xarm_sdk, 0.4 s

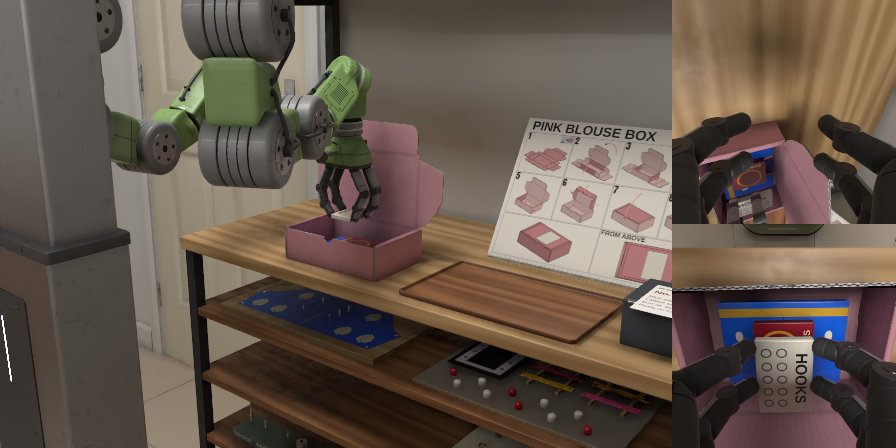R 520 7 886, 1 0 -100, -3 100 0, 44, tips 18 -29 146, 18 30 146, -18 30 146, -18 -30 146. L 557 221 957, 34 -20 -92, 94 1 34, 54, tips 19 35 146, 18 -35 147, -18 -35 147, -18 35 147. Base. Camera -553 -923 1266, 72 64 -28, 67 -75 -1
right.set_servo_cartesian([519.6, 7.2, 885.8, -179.8, 0.3, -178.3])
right.set_gripper_position(295)
right.move_thumb(18.3, -29.4, 146.1)
right.move_index(18.4, 30.3, 145.9)
right.move_middle(-18.4, 30.0, 145.9)
right.move_ring(-18.4, -29.7, 146.4)
left.set_servo_cartesian([557.5, 220.7, 957.0, 159.7, 11.3, 86.6])
left.set_gripper_position(361)
left.move_thumb(18.6, 34.8, 146.4)
left.move_index(18.4, -34.8, 146.7)
left.move_middle(-18.4, -34.7, 146.5)
left.move_ring(-18.4, 34.7, 146.8)
base.move(0.0, 0.0, 0.0)

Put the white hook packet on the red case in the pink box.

right.set_servo_cartesian([521.3, 6.2, 849.8, -179.8, 0.2, -177.8])
right.set_gripper_position(194)
right.move_thumb(18.3, -17.6, 142.8)
right.move_index(18.4, 11.8, 141.3)
right.move_middle(-18.4, 11.8, 140.8)
right.move_ring(-18.4, -10.8, 141.0)
left.set_gripper_position(364)
left.move_thumb(18.6, 35.1, 146.3)
left.move_index(18.4, -35.1, 146.9)
left.move_middle(-18.4, -34.5, 146.9)
left.move_ring(-18.4, 35.1, 146.8)
base.move(0.1, -0.1, 0.0)
